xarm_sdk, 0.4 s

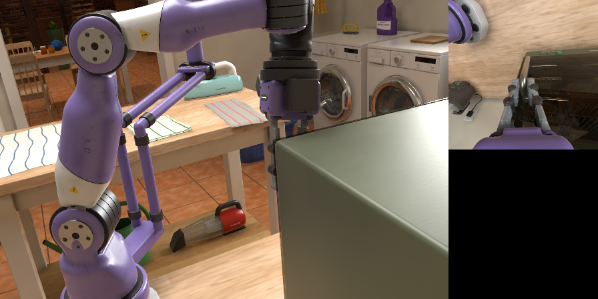R 252 77 244, -2 -26 -97, 80 58 -17, 13. Camera 367 -392 478, -36 86 -36, 93 34 -11
arm.set_servo_cartesian([251.6, 77.1, 244.2, -170.1, 11.1, 127.7])
arm.set_gripper_position(137)

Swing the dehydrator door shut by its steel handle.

arm.set_servo_cartesian([252.4, 74.6, 243.1, -169.5, 11.8, 128.1])
arm.set_gripper_position(386)
